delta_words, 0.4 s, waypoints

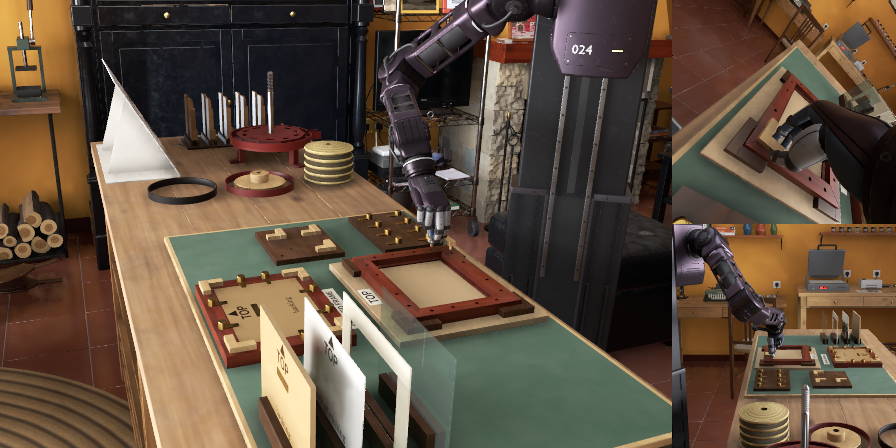R 197 497 1267, 1 100 -1, 33 -1 -94, 9, tips 13 25 104, 21 47 106, 4 47 105, -9 36 47, -18 35 43. Base. Camera 568, 1 35 94, 100 -2 0

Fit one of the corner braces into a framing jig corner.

R right 3 down 3 near 1 ccw 2 close 9t501513496i498494498m500492496r500499501l500500500 B500500500
